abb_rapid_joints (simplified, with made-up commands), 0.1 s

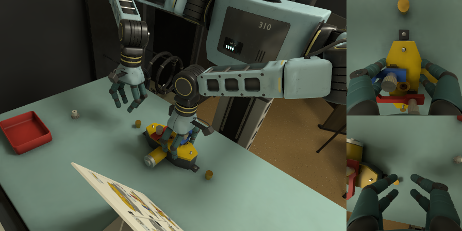R joints 111 60 -119 124 -94 70 -42, 423 -211 103, 14 4 -99, 25 -97 0, 25, tips 19 -21 132, 19 21 131, -19 21 131, -19 -21 131. L joints 101 12 -115 100 -82 66 83, 400 -7 51, -1 0 -100, 100 -1 -1, 63, tips 19 39 130, 19 -41 131, -19 -41 131, -19 39 131. Torso joints 704. Base. Camera 796 229 524, -65 -45 -62, -64 76 12
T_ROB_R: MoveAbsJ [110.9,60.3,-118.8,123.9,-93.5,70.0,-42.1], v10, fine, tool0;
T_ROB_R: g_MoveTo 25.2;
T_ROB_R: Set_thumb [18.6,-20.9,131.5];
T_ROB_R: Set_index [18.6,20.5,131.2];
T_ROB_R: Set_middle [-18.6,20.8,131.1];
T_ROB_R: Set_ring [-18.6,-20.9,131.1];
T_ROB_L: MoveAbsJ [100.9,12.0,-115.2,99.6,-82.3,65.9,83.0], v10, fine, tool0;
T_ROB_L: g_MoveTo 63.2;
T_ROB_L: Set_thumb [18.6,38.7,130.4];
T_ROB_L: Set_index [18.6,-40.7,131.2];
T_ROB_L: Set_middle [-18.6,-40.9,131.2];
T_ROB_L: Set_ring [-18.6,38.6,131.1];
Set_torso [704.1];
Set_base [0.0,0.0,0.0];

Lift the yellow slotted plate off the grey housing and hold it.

T_ROB_R: g_MoveTo 25.1;
T_ROB_R: Set_thumb [18.6,-20.0,130.7];
T_ROB_R: Set_index [18.6,20.9,131.3];
T_ROB_R: Set_middle [-18.6,20.9,131.5];
T_ROB_R: Set_ring [-18.6,-21.3,131.2];
T_ROB_L: MoveAbsJ [101.1,12.5,-115.0,100.0,-82.5,65.5,83.0], v20, fine, tool0;
T_ROB_L: g_MoveTo 48.2;
T_ROB_L: Set_thumb [18.6,16.7,126.4];
T_ROB_L: Set_index [18.6,-3.7,122.2];
T_ROB_L: Set_middle [-18.6,-3.9,122.2];
T_ROB_L: Set_ring [-18.6,3.6,122.1];
